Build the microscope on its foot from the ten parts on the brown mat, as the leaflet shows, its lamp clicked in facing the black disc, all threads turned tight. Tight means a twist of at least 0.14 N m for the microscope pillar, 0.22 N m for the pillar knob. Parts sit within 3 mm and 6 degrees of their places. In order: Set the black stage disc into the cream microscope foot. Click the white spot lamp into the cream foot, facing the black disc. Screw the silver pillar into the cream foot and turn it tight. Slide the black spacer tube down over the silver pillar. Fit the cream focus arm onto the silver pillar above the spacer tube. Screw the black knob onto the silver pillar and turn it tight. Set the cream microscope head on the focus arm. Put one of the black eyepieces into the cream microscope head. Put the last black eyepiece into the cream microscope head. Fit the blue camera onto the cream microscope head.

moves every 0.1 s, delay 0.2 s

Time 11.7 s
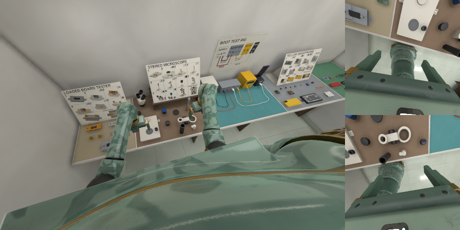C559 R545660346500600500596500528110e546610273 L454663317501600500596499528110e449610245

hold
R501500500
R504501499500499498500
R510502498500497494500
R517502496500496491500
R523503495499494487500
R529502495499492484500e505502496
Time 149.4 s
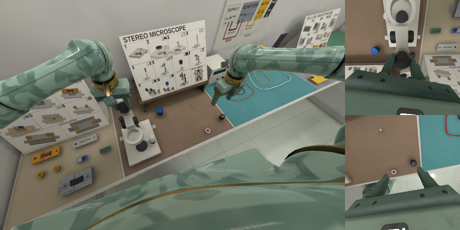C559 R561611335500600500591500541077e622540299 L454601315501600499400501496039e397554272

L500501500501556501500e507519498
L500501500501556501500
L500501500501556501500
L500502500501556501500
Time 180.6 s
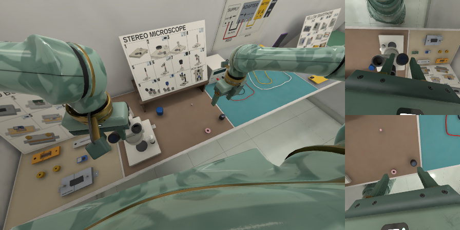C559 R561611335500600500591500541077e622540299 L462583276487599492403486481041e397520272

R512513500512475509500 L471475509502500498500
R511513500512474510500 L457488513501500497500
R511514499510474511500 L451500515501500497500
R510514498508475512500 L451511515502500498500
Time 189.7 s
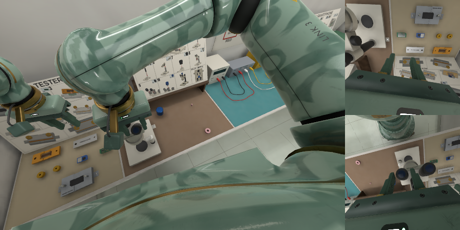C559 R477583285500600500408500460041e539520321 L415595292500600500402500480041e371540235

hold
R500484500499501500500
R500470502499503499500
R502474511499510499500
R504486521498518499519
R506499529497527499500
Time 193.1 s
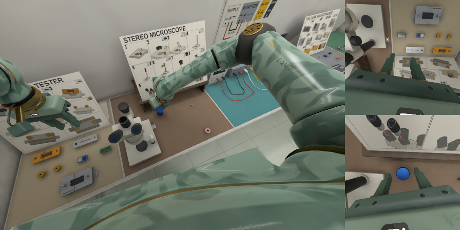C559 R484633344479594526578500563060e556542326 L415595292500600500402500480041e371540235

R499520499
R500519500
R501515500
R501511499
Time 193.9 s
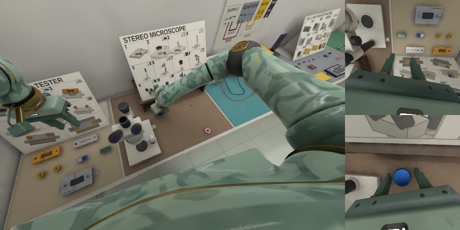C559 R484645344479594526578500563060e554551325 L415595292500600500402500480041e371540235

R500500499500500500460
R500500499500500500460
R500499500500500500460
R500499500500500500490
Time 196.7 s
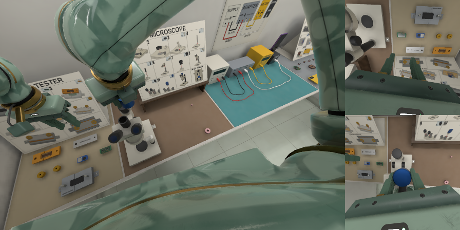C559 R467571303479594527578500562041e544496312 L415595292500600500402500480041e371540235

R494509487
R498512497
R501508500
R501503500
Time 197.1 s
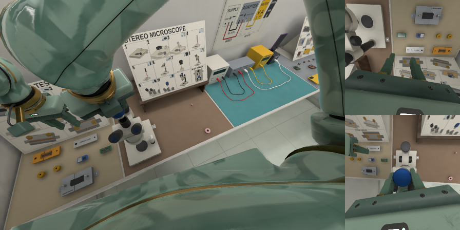C559 R463571295479594527578500562041e537492306 L415595292500600500402500480041e371540235

hold
R500500499
hold
hold
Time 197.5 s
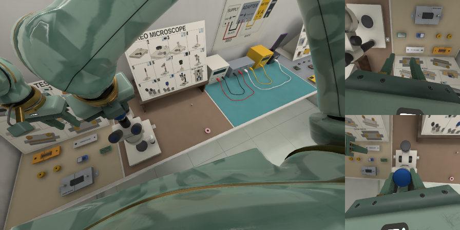C559 R463573295479594527578500562041e536493307 L415595292500600500402500480041e371540235

hold
R501501499
R500502498501500501500
R500503498
R500504499
R500506500
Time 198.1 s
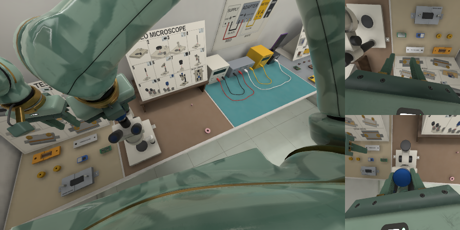C559 R463573295478594527578500562041e536493307 L415595292500600500402500480041e371540234

R500507500
R501508499
R500508499
R500507499
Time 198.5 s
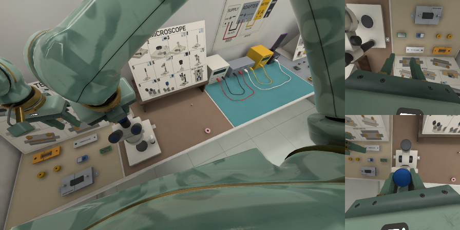C559 R463576295478594528578500562041e535494307 L415595292500600500402500480041e371540234

R501506499
R500505499
R500503499
hold
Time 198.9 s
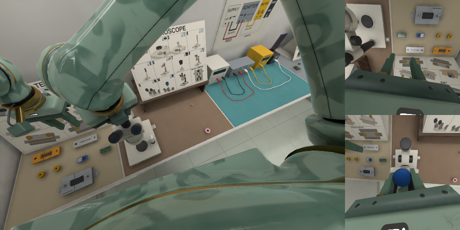C559 R463580295478594528578500562041e533496308 L415595292500600500402500480041e371540234

hold
R500500499500500500512
hold
R501499500
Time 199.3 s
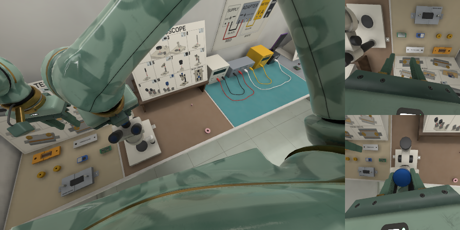C559 R463580295478594528578500562041e533496308 L415595292500600500402500480041e371540234

R501499500
hold
hold
hold
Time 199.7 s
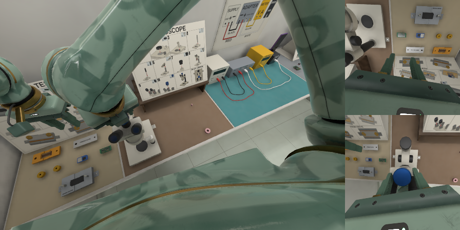C559 R463580295478594528578500562053e533496308 L415595292500600500402500480041e371540235

hold
R498485503
R496472507
R499468511
R506471515
R520479523
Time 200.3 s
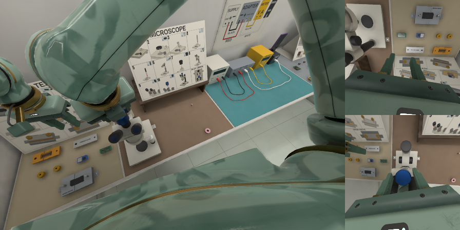C559 R462574296478594528578500562053e535493307 L415595292500600500402500480041e371540235

R533490529
R538496530
R537498528500500500527
R532499523
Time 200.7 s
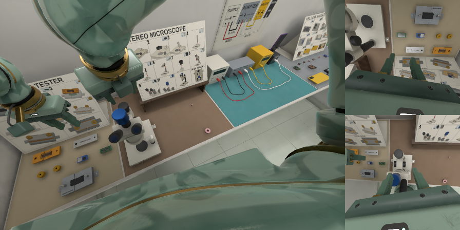C559 R470565306478594528578500562053e549491310 L415595292500600500402500480041e371540235

R526500519
R519500513
R512500509
R506500504
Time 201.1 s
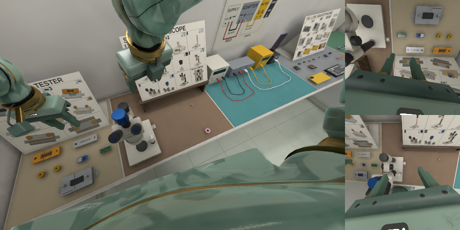C559 R484565317477594527578501562080e566495314 L415595292500600500402500480041e371540234

hold
hold
hold
hold
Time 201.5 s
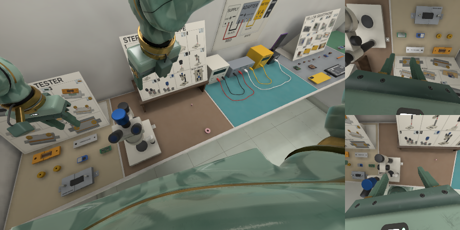C559 R488565319478594527578500562080e570496314 L415595292500600500402500480041e371540235

hold
hold
hold
hold
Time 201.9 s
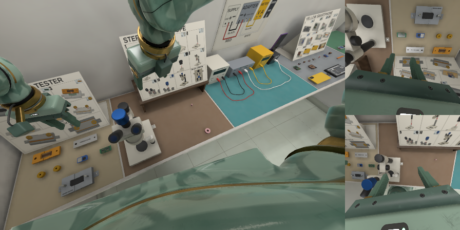C559 R488565319478594527578500562080e569496314 L415595292500600500402500480041e371540235

hold
hold
hold
hold
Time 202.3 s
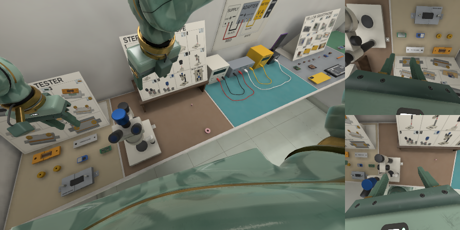C559 R488565319478594527578500562080e569496314 L415595292500600500402500480041e371540235

done
